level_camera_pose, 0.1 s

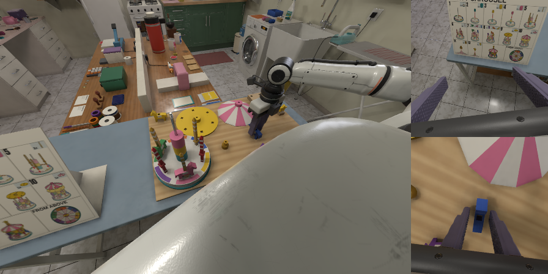R 218 452 397, 0 100 0, 84 0 54, 38. L -433 146 -199, -39 76 51, 80 0 60, 128. Base. Head -37 52. Camera 497, 0 78 62, 100 0 0
R555613349500600500584500554038 L392536200461576551580500560128 B500500500 E500500

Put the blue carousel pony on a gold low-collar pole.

R555613349500600500584500554000 E501500
